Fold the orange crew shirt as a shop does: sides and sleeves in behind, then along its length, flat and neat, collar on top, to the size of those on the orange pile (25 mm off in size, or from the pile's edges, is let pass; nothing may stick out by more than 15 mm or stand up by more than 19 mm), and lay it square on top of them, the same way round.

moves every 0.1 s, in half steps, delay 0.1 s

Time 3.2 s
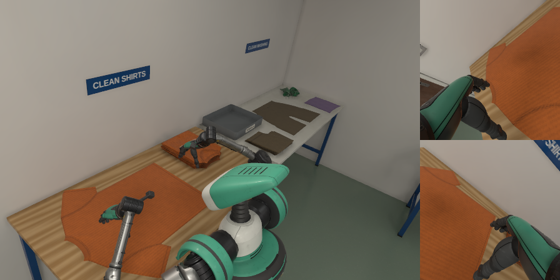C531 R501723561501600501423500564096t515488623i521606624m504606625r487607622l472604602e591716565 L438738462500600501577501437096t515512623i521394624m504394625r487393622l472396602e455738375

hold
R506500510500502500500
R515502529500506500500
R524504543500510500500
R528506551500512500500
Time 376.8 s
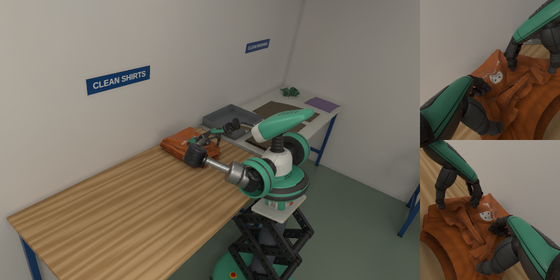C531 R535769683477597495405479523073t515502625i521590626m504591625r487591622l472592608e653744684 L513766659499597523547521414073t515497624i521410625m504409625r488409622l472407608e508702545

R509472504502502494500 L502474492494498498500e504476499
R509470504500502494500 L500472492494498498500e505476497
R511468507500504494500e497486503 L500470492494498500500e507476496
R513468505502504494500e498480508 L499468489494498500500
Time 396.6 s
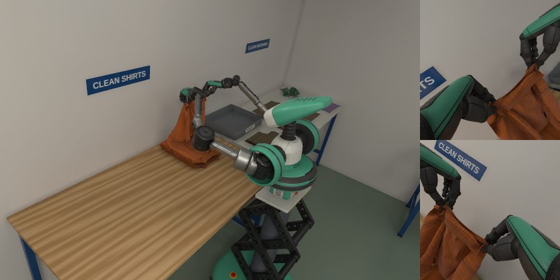C531 R516690700457590504414458530000t517539625i522552626m507548626r487547621l473549609e626704677 L493689672489590542544543421000t514463625i521448626m503450625r487453621l472451609e515680549

hold
hold
hold
hold
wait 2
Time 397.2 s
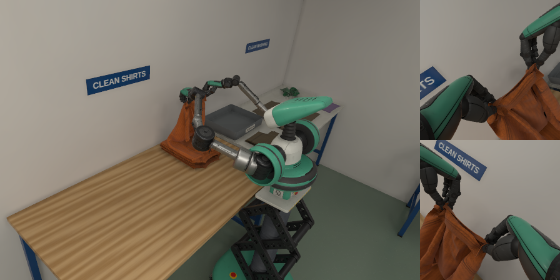C531 R516690700457590504414458530000t517539625i522552626m507548626r487547621l473549609e626704677 L493689672489590542544543421000t514463625i521448626m503450625r487453621l472451609e515680549

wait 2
R503484497499500502500 L503484497502500501500
R505470495501500504500 L505470495503500503500
R508462494502500507500 L506460493505500503500
R508464494502500507500 L506460491505500503500
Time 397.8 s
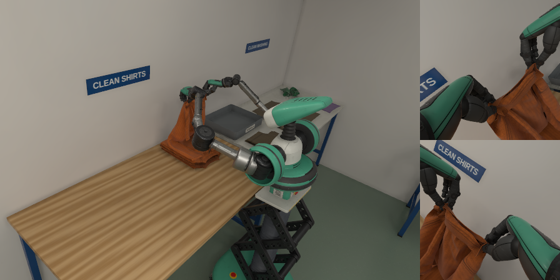C531 R517688699456590504415457530000t517539625i522552626m507548626r487547621l473549609e626703677 L494686671488589543543544421000t514463625i521448626m503450625r487453621l472451609e515679549

R508460494502500507500 L506460491506500502500
R508456492502500507500 L506458491505500503500
R509454490502500507500 L506456491507500504500
R511454490502500507500 L509450490507500504500
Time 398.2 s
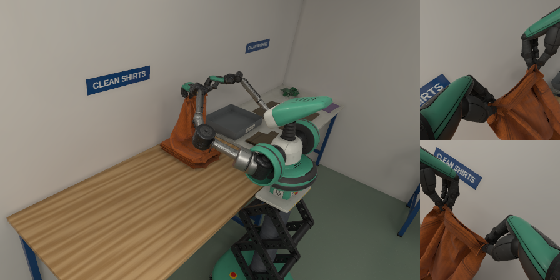C531 R518680698452587506417452529000t517539625i522552626m507548626r487547621l473549609e626702677 L495678670486588546542547423000t514462625i521448626m503450625r487453621l472451609e515677548

R511450488502500509500 L511448488507500504500
R514446487504500509500 L514446487507500504500e504480486
R514442487504498509500 L514444485509500504500e503476488
R516440486504498509500 L514440485509500504500
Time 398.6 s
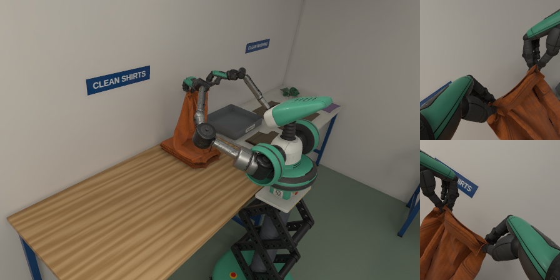C531 R520670696447584507420447529000t517539625i522552626m507548626r487547621l473549609e627699677 L497668668484585551541553425000t514462625i521448626m503450625r487453621l472451609e516674546

R517438484504500509500 L515436483509500504500
R517438482504500509500 L515436481509500504500
R519436482503500511500 L518434480509500504500
R520434478503500511500 L518436480509500506500
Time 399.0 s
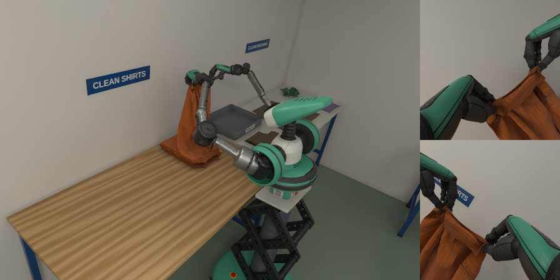C531 R523658693442581509423441527000t517539625i522552626m507548626r487547621l473549609e627695677 L499656665481581556539559429000t514462625i521448626m503450625r487453621l472451609e516670543

R522436479504500509500 L520434478509500506500
R523434477504500509500 L523434477509500506500e508476486
R524436477504500509500 L524436477509500504500e509472488
R525438475504500509500 L525438475509500504500
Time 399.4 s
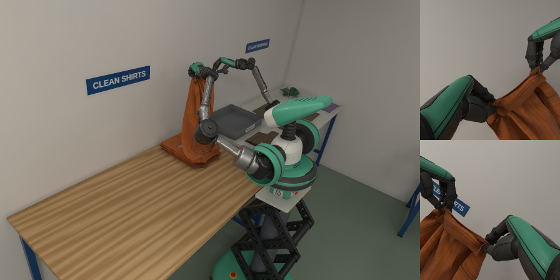C531 R526644690436576511428436525000t517539625i522552626m507548626r487547621l473549609e627690677 L503643661478576561537564433000t514462625i521448626m503450625r487453621l472451609e518666541

R525440475504500509500 L523440475507500504500
R523444475504500509500e508474500 L523442475507500504500
R523446475504500509500e507476498 L523446475507500504500
R525450475502500507500e503478497 L523450477507500504500
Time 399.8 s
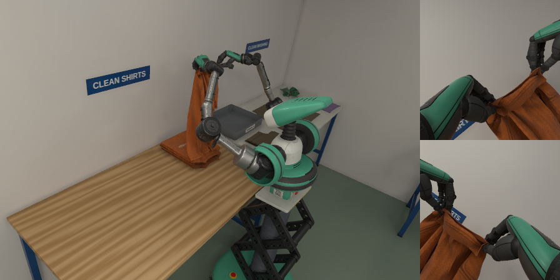C531 R531632685431572513432431524000t517539625i522552626m507548626r487547621l473549609e627685676 L508630656476572565535569437000t514462625i521448626m503450625r487453621l472451609e519662539

R525450475502500507500e505474497 L523448475507500504500
R522464479503502505500e504482499 L523464477505500503500
R520458480502500507500e502480499 L522456481505500503500
R520460480503500505500e499482496 L519460482505500503500
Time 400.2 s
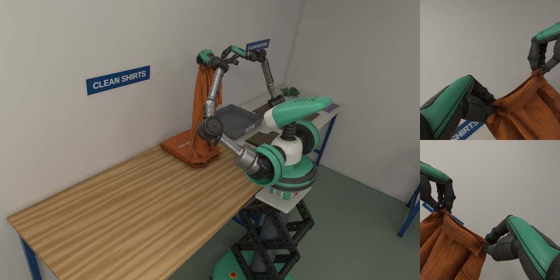C531 R536623680428568515435427523000t517539625i522552626m507548626r487547621l473549609e628681676 L512621652474568568533573440000t514462624i521448626m503450625r487453621l472451609e521660537

R520464480503500505500 L520464480
R520468480503500505500 L520468478503498503500
R520470480501500504500 L517470482503498503500
R517472484501500504500 L516470486503500503500
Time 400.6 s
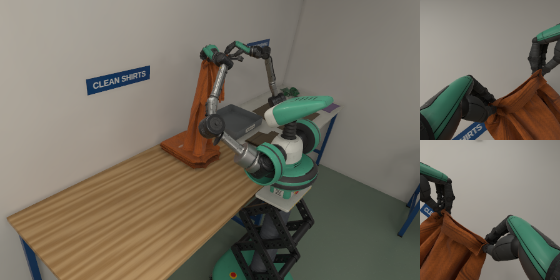C531 R539615677426565516438424521000t517539625i522552626m507548626r487547621l473549609e628677675 L516614648472566570532575442000t514462624i521448626m503450625r487453621l472451609e522656536

R508482492 L510480492
R503492497
hold
hold
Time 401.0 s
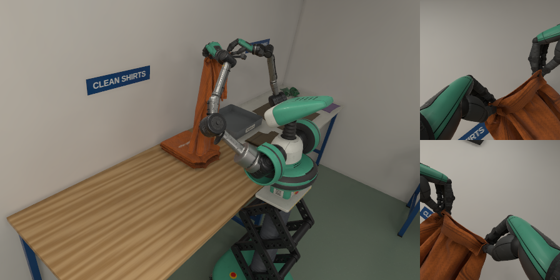C531 R541612675425564516440423521000t517539625i522552626m507548626r487547621l473549609e628675674 L518610646471565571531576443000t514462624i521448626m503449625r487453621l472451609e523654535

hold
L501500498
B498502500
B495505500
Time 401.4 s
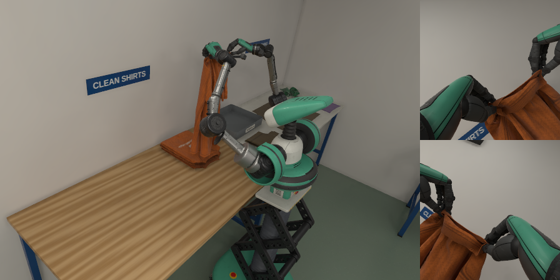C531 R541612675425564516440423521000t517539625i522552626m507548626r487547621l473549609e628675674 L518610646471565571531576443000t514462624i521448626m503449625r487453621l472451609e523654535

B492509500
R502496492 L500496492502500501500 B489512500
B485516500
B482519500
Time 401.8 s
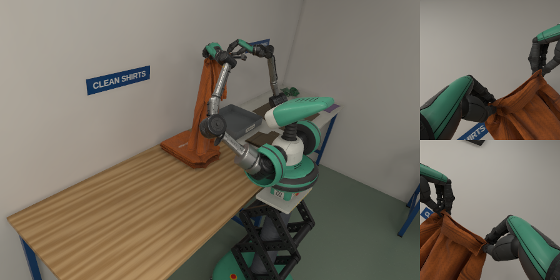C531 R541612671425564516440423521000t517539625i522552626m507548626r487547621l473549609e628675670 L518610643471565571531576443000t514462624i521448626m503449625r487453621l472451609e523655531

B479523501
B476526501
B473529501
B471531500
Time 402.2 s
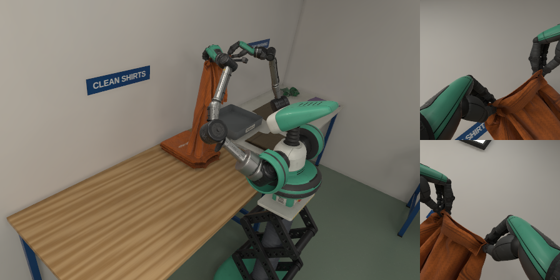C531 R542612659425564516439423521000t517539625i522552626m507548626r487547621l473549609e629675658 L518610630471564571531576443000t514462624i521448626m503449625r487453621l472451609e523655518

B469534500
B466536501
B464538501
B462540501
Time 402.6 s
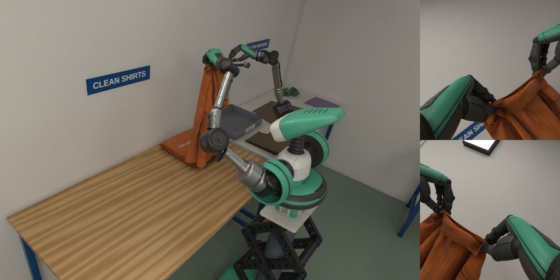C531 R542612640425564516439423521000t517539625i522552626m507548626r487547621l473549609e629675640 L519610612471564571531576443000t514462624i521448626m503449625r487453621l472451609e524655500

B462542501
B460543501
B459544501
B458545501
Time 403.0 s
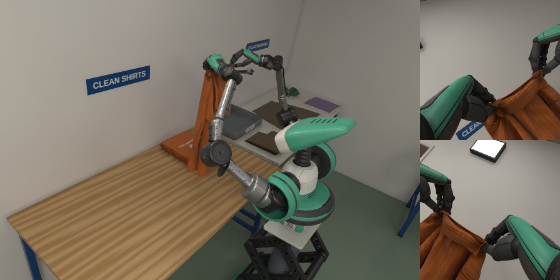C531 R543612617425564516439423521000t517539625i522552626m507548626r487547621l473549609e629675617 L519610588471564571531577444000t514462624i521448626m503449625r487453621l472451609e525655477

B458545501
B458545501
B458545501
B459544501
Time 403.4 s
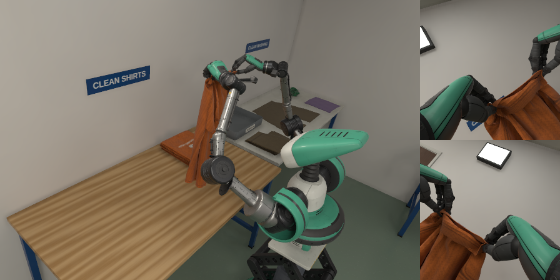C531 R543612591425564516439423521000t517539625i522552626m507548626r487547621l473549609e630675592 L520610563470564571531577444000t514462624i521448626m503449625r487453621l472451609e526655452

B459544501
B461543501
B462541501
B463539501
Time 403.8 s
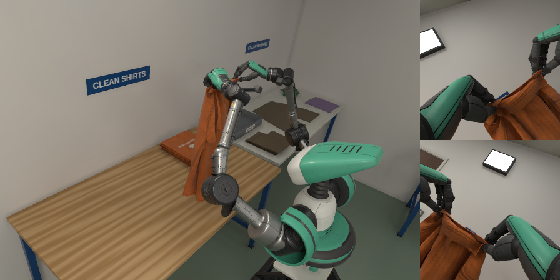C531 R544612567425564516439423520000t517539625i522552626m507548626r487547621l473549609e631675568 L521610539470564571531576444000t514462624i521448626m503449625r487453621l472451609e527655427

B465538501
B467536500
B469533500
B471530500
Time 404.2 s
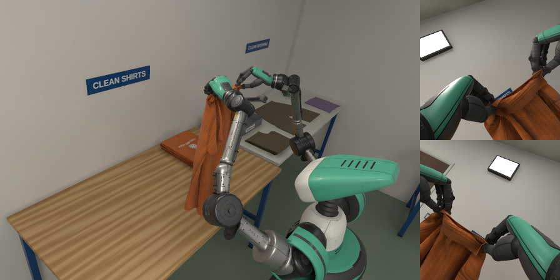C531 R545611546424564515439423520000t517539625i522552626m507548626r487547621l473549609e631675547 L522610517470564571532577444000t514462624i521448626m503449625r487453621l472451609e528655406

B475527501
B478524501
B480521501
B483518500
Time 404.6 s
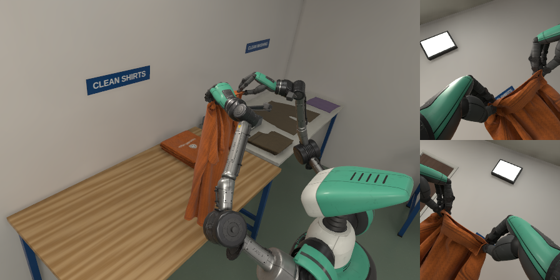C531 R545611530424564515439423520000t517539625i522552626m507548626r487547621l473549609e632675531 L522610501470564571532577444000t514462624i521448626m503449625r487453621l472451609e529655391

B486515500
B490511500
B493507500
B497504500
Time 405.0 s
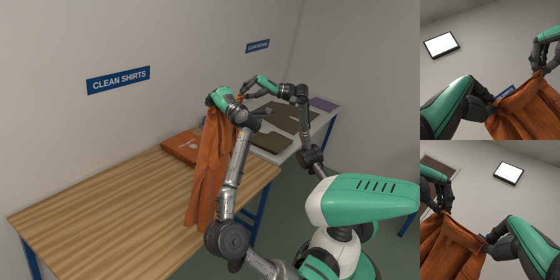C531 R546611521424564515439423520000t517539625i522552626m507548626r487547621l473549609e633675523 L523610492470564571532577444000t514462624i521448626m503449625r487453621l472451609e529655382

hold
hold
hold
hold
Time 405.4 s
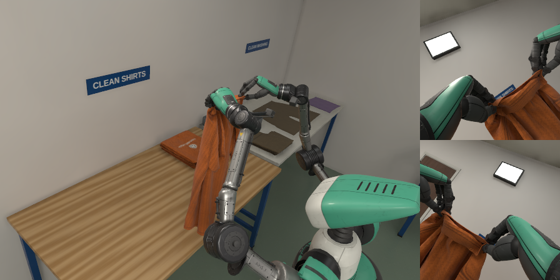C531 R545612520425564515439423520000t517539625i522552626m507548626r487547621l473549609e632675522 L522610492470564571532576444000t514462624i521448626m503449625r487453621l472451609e529655381

L503498497
hold
hold
hold
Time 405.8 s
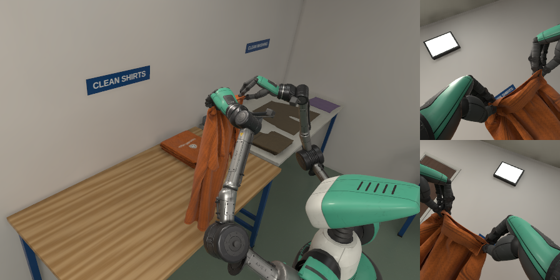C531 R546612520424564515439423520000t517539625i522552626m507548626r487547621l473549609e632675522 L523610492470564571532577444000t514462624i521448626m503449625r487453621l472451609e529655381

hold
hold
hold
hold
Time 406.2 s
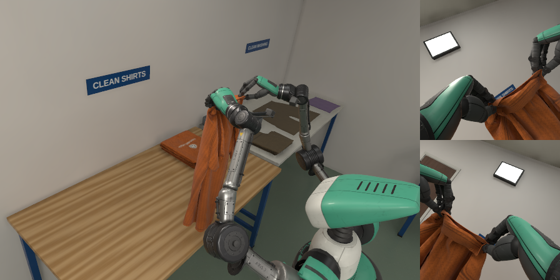C531 R545612520425564515439423520000t517539625i522552626m507548626r487547621l473549609e632675522 L523610492470564571532576444000t514462624i521448626m503449625r487453621l472451609e529655381

hold
hold
hold
hold
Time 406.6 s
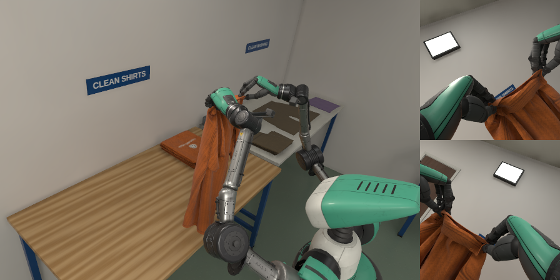C531 R545612520424564515439423520000t517539625i522552626m507548626r487547621l473549609e632675522 L523610492470564571532576444000t514462624i521448626m503449625r487453621l472451609e529655381

hold
hold
hold
hold
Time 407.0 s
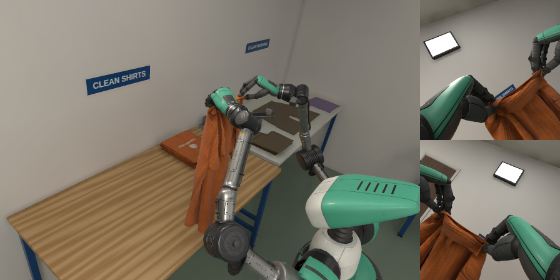C531 R545612520424564515439423520000t517539625i522552626m507548626r487547621l473549609e632675522 L523610492470564571532577444000t514462624i521448626m503449625r487453621l472451609e529655381

hold
hold
hold
hold
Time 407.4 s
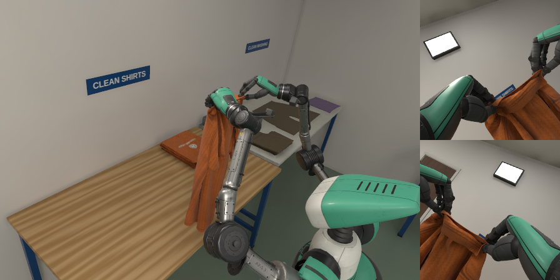C531 R545612520424564515439423520000t517539625i522552626m507548626r487547621l473549609e632675522 L523610492470564571532576444000t514462624i521448626m503449625r487453621l472451609e529655381

hold
hold
hold
hold
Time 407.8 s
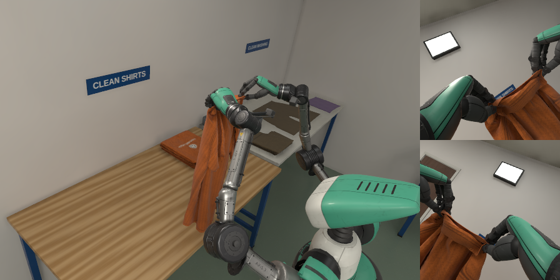C531 R545612520424564515439423520000t517539625i522552626m507548626r487547621l473549609e632675522 L523610492470564571532576444000t514462624i521448626m503449625r487453621l472451609e529655381

hold
hold
hold
hold
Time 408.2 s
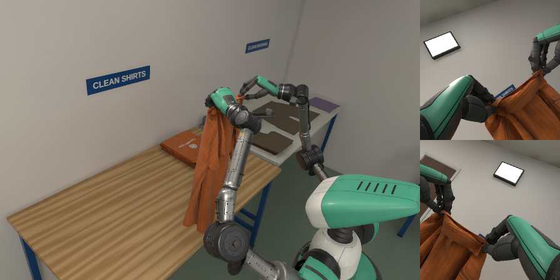C531 R545612520424564515439423520000t517539625i522552626m507548626r487547621l473549609e632675522 L523610492470564571532576444000t514462624i521448626m503449625r487453621l472451609e529655381

hold
hold
hold
hold
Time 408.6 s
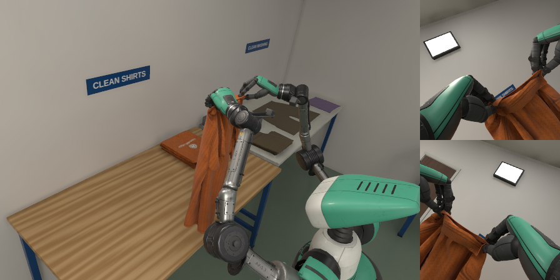C531 R545612520424564515439423520000t517539625i522552626m507548626r487547621l473549609e632675522 L523610492470564571532576444000t514462624i521448626m503449625r487453621l472451609e529655381

hold
hold
hold
hold
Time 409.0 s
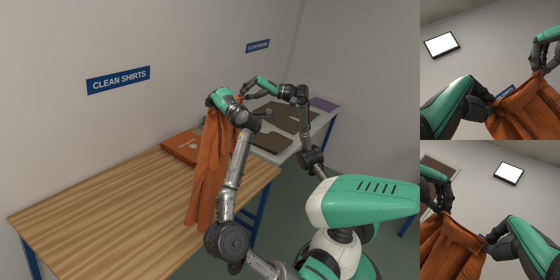C531 R545612520424564515439423520000t517539625i522552626m507548626r487547621l473549609e632675522 L523610492470564571532576444000t514462624i521448626m503449625r487453621l472451609e529655381

hold
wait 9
R511502480 L511502482
R520506462 L522506462
R527508451 L527508451
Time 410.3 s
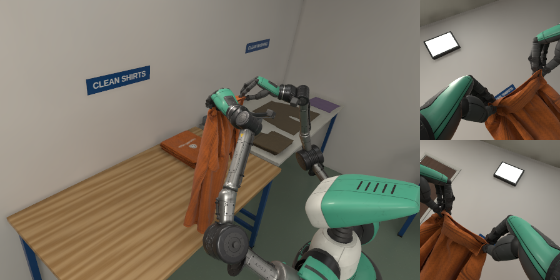C531 R547612518424564515439423520000t517539625i522552626m507548626r487547621l473549609e633675522 L524610490470564571532577444000t514462624i521448626m503449625r487453621l472451609e529655380

R528508449 L528510449
R527512453 L525514453
R523514458501500498500 L522516456
R518518461 L518518461
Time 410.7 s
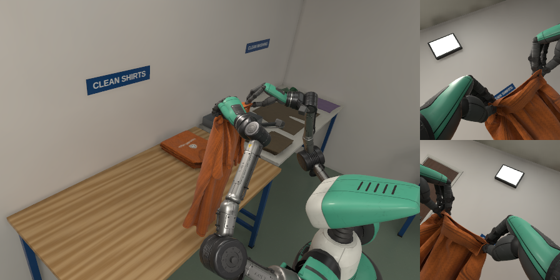C531 R552614509424563515440423520000t517539625i522552626m507548626r487547621l473549609e634677523 L529613480470564571532577445000t514462624i521448626m503449625r487453621l472451609e527657372

R514520462 L515520467
R506524469 L507524473e496512468
R500524477 L499526479
R494532484 L494532484
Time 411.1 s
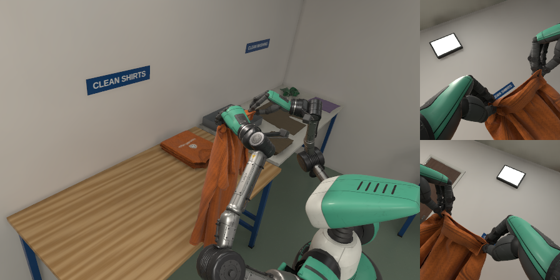C531 R554619502424564516439423520000t517539625i522552626m507548626r487547621l473549609e635679524 L531617474470564571532577445000t514462624i521448626m503449625r487453621l472451609e526660365

R491540487501500498500 L489542487
R488550489 L489552487498500499500
R487558488499500498500 L487560486
R487566488 L489566487498500499500
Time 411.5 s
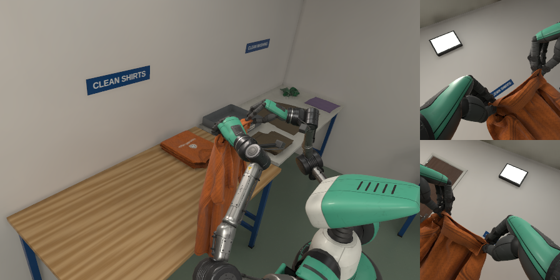C531 R552628499425564516439424520000t517539625i522552626m507548626r487547621l473549609e635683525 L529626471470564571532577444000t514462624i521448626m503449625r487453621l472451609e524665359

R487572486499500498500 L488572489497500497500
R488578489e518544509 L490578491e498534460
R487580493499500498500 L489582493
R490580497499500496500 L493580496496500499500
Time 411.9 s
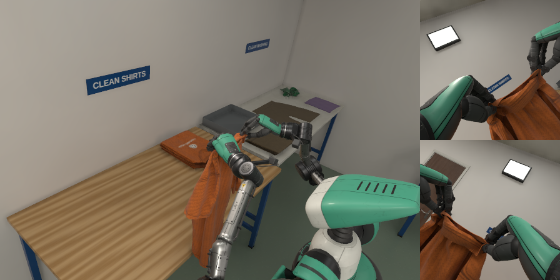C531 R550643497426565515438424521000t517539625i522552626m507548626r487547621l473549609e638693527 L527642469470565570533576443000t514462624i521448626m503449625r487453621l472451609e523673352

R492578498 L494578498
R491576504499500496500 L493574504496500499500
R487572509 L487574509497500497500
R481570516499500496500 L482570514495500497500
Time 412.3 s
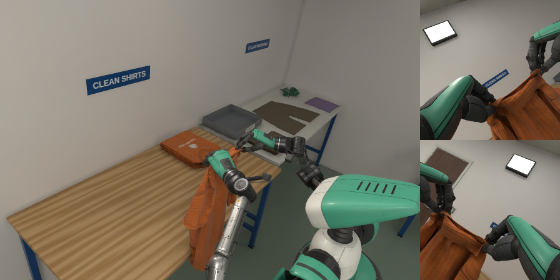C531 R548659497427567515436426521000t517539625i522552626m507548626r487547621l473549609e642702528 L525657469471567568533574442000t514462624i521448626m503449625r487453621l472451609e523680347

R476570521499500496500 L477570519495500497500e498518493
R471570524499500496500 L473570524494500498500
R468570527497500495500 L468570527496500499500
R465568532497500495500e514528495 L463568530495500497500
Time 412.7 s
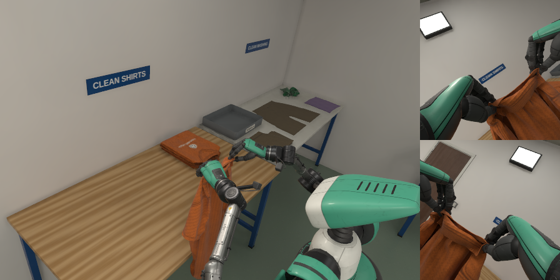C531 R543673501429569514434428522000t517539625i522552626m507548626r487547621l473549609e646711527 L520672473472570566534572439000t514462624i521448626m503450625r487453621l472451609e522684346

R460566533499500496500e508524494 L461566531495500497500
R460562535499500496500e502522492 L458562533495500497500
R460560533497500495500e498522493 L460560533496500499500
R460558533497500495500e496518493 L460558533496500499500
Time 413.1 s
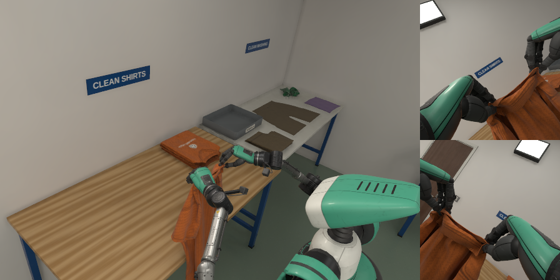C531 R535687508432572513431431523000t517539625i522552626m507548626r487547621l473549609e648717526 L512685479474573564536568437000t514462624i521448626m503450625r487453621l472451609e520688349

R460554533499500496500 L463554532497500497500
R463548532499502496500 L463550530497500497500
R466548528499502496500 L466548526497500497500
R468544527499500496500 L466544526496500499500
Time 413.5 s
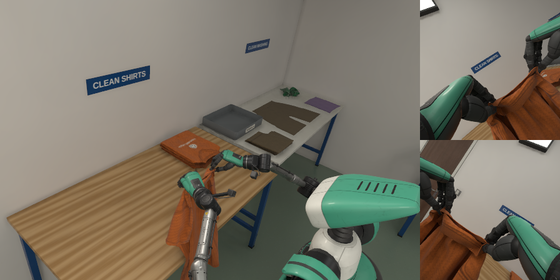C531 R527698514435575512428434524000t517539625i522552626m507548626r487547621l473549609e647720525 L504697486476575562537566435000t514462624i521448626m503450625r487453621l472451609e519691354

R468542527499500496500 L466542526496500499500
R468538529499500498500 L467538524496498499500
R468536527499500498500 L469536525497498497500
R471534525499500496500 L469532525497500497500
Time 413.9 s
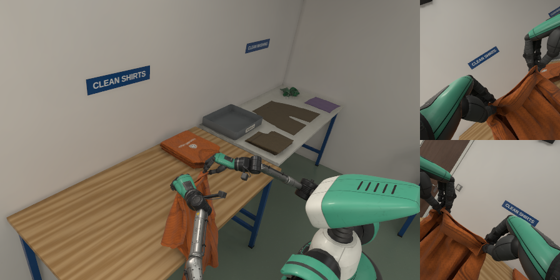C531 R520707519437577512427437524000t517539625i522552626m507548626r487547621l473549609e644722523 L497705491476577559538563433000t514462624i521448626m503450625r487453621l472451609e517694359

R471532525 L471532525496500499500e497500528
R471528524499500498500 L471530524496500499500
R473528524499500498500 L472526522
R474526522499500498500 L472526522497500497500
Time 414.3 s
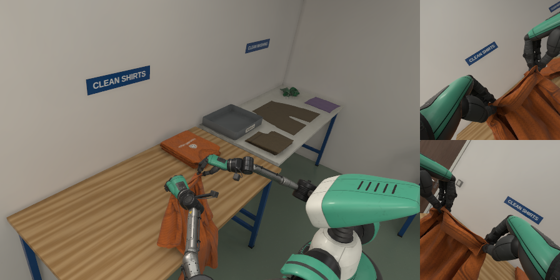C531 R514713524440579511425439525000t517539625i522552626m507548626r487547621l473549609e641723522 L491712496478579557539561431000t514462625i521448626m503450625r487453621l472451609e517694365

R473524524499502498500 L474522522
R474520522499500498500 L474520522498500499500
R474520520499500496500 L474522520496500499500
R476520521 L475520518
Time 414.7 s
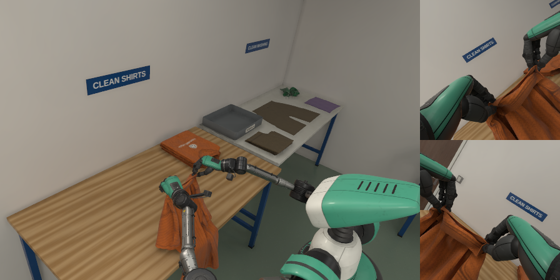C531 R509719529441580510423441525000t517539625i522552626m507548626r487547621l473549609e637722521 L486717501479580555540559430000t514462625i521448626m503450625r487453621l472451609e516695371

R477518519499500498500 L477516519498500499500
R486510513 L485512511
R495502505 L495502505
L500498500500498500500
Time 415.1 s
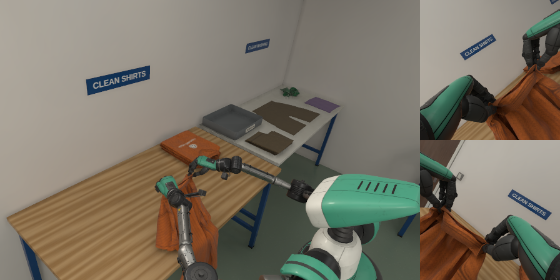C531 R505722532443582509422443526000t517539625i522552626m507548626r487547621l473549609e633721519 L482720504480582554540557429000t514462625i521448626m503450625r487453621l472451609e516695375

hold
hold
hold
R500502500 L500502500
R500512500e494522498 L500512500e498530499
